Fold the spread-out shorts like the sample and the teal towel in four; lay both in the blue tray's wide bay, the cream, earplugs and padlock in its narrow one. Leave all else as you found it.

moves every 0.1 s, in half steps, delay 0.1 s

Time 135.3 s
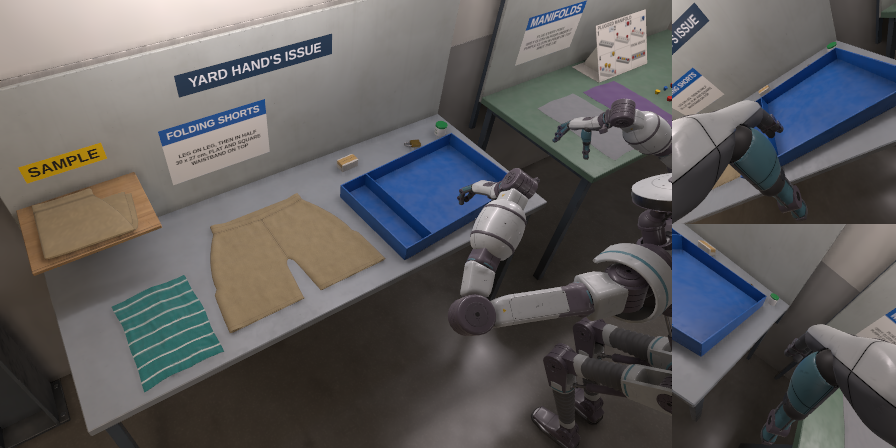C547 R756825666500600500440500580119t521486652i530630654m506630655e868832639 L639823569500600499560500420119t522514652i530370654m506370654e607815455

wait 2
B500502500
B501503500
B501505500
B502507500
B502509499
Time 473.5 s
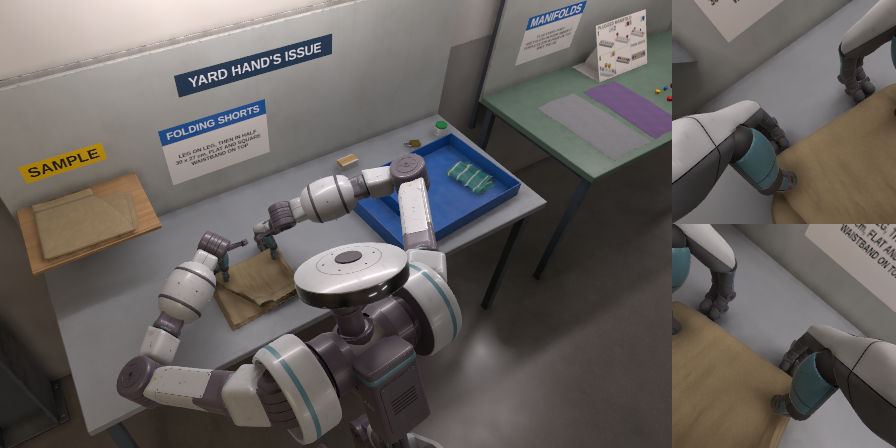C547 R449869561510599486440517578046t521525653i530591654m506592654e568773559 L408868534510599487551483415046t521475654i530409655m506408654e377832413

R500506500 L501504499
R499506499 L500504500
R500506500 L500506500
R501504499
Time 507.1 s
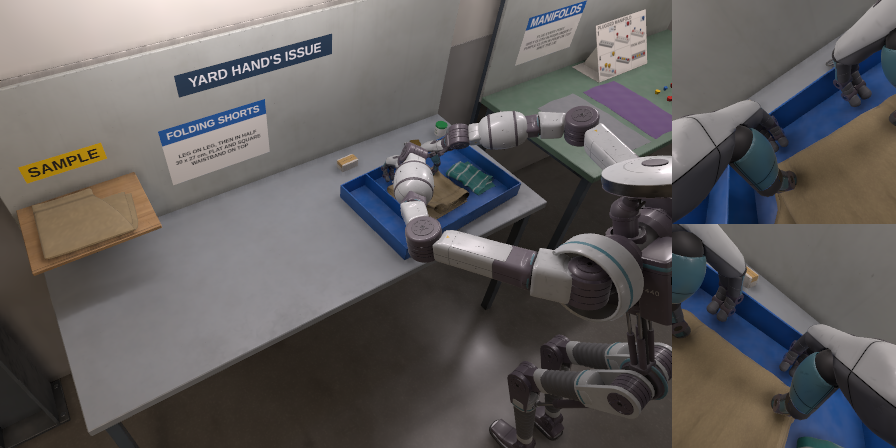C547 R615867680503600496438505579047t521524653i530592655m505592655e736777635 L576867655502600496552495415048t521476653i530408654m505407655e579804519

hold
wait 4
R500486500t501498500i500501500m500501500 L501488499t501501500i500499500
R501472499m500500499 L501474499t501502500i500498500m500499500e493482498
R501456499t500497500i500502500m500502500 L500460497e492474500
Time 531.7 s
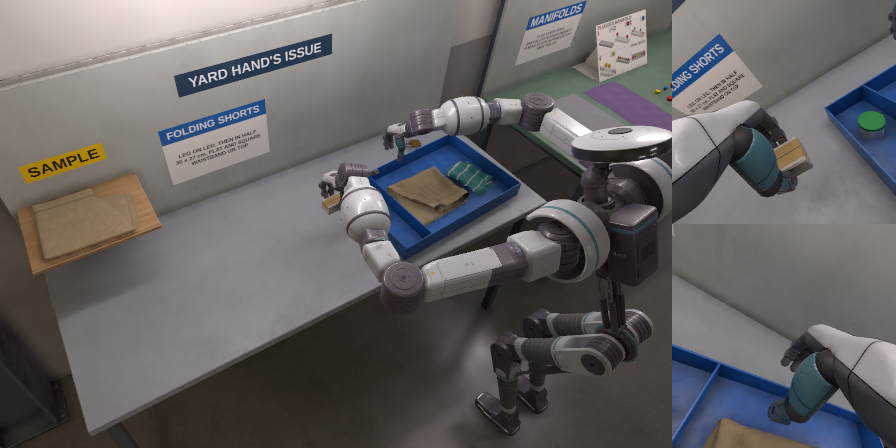C547 R575837673500600500458499591069t522513654i530602655m506602655e701778659 L512831590499600500558501418045t521477653i530411654m506411655e553784457

R542502570503508500500 L573506520
R544504574503510500500 L570506517
R545508575500510500500t500502500i500498500m500499500 L571506518
R544508577500510500500t500506500i500496500m500497500 L573508520
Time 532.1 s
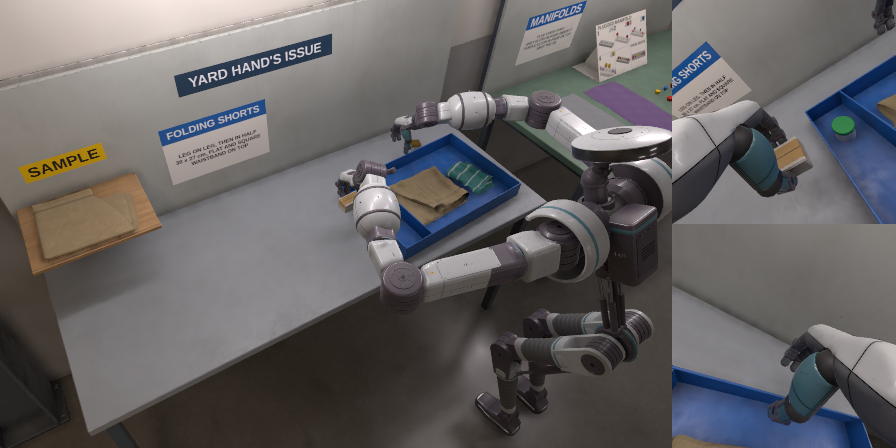C547 R584838688500600501464499593069t522513654i530602655m506602655e709778662 L527833594499600500557500418045t521477653i530411654m506411655e552785458

R544510577500508500500t500500499i500499500m500499500 L573510520e496504517
R542512578503508500500t500500499 L573512520e495500518
R542512575503510500500 L570510520
R538516571503510500500 L566512518
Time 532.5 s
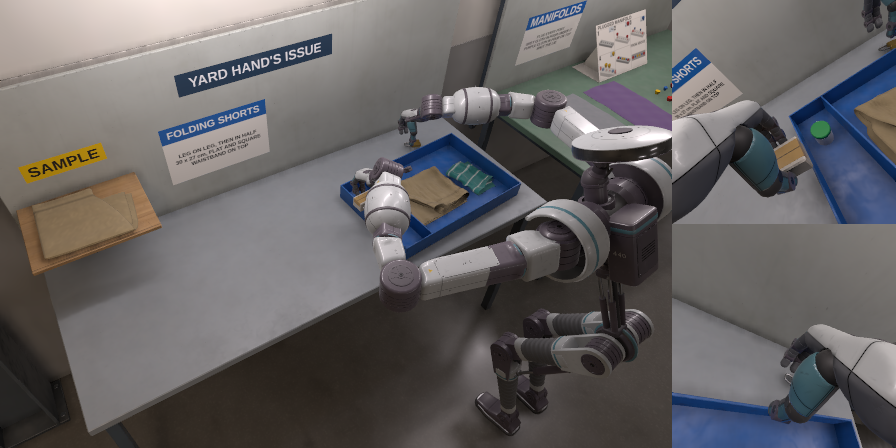C547 R592840703500600501469499595065t522515653i530600655m506601655e715779664 L541835598499600500557500418045t521477653i530411654m506411655e552786461

R534512567501510501500 L560510518
R533516562500508500500 L555514515
R529516555500508500500 L546516515
R525516548503508500500 L538516514
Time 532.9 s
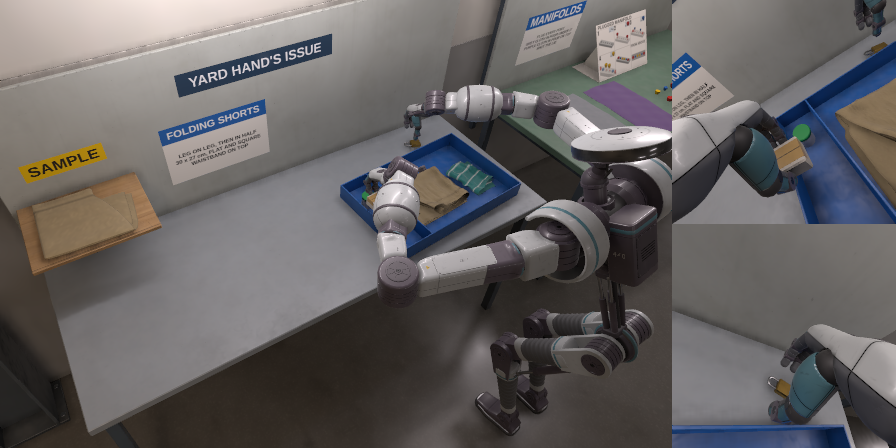C547 R600843717500600502476498597066t522515653i530601655m506601655e719781666 L554837601499600500557500418045t521477653i530411654m506411655e551788466

R520516539503508500500 L529520511
R516516532501508501500 L525522510
R513520526 L517526506
R510526523 L515530508
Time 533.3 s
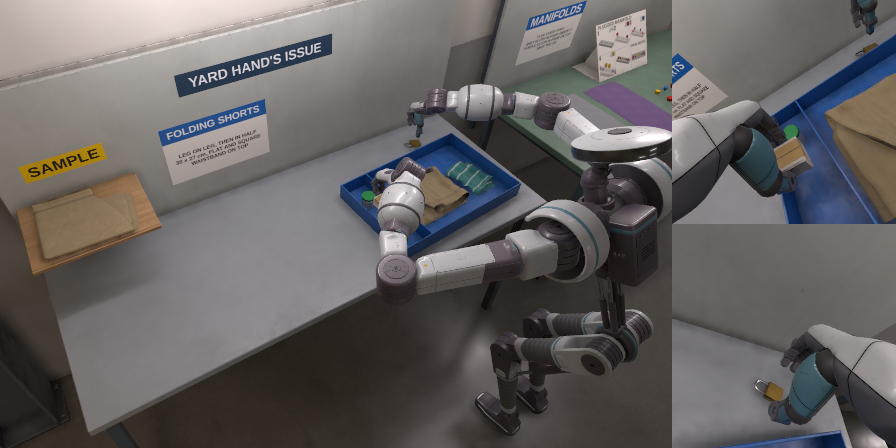C547 R604846725500600502481498598066t522515653i530601655m506601655e720782666 L560841604499600500557500418045t521477653i530411654m506411655e550791469

R509532522 L511534506
R509534519 L510538505
R508536514 L506536503
R505532512 L503532500e501504501
